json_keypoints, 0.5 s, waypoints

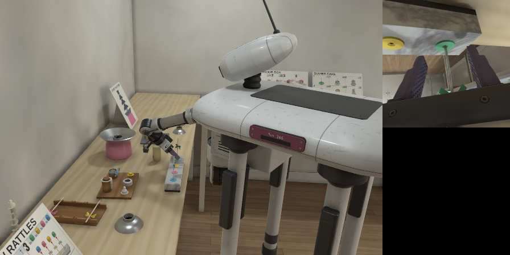R 729 -285 70, -25 -59 -77, 92 -39 0, 55. Base. Camera -300 865 793, 59 -73 -35, -77 -63 2
{"arm": {"points": [759.6, -214.1, 162.1, 694.6, -270.5, 70.3, 763.9, -299.8, 70.1]}, "base": [0.0, 0.0, 0.000]}

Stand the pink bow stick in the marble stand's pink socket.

{"arm": {"points": [779.2, -124.3, 226.6, 715.7, -121.6, 118.1, 766.4, -176.9, 113.1]}, "base": [-0.2, 0.0, 0.000]}
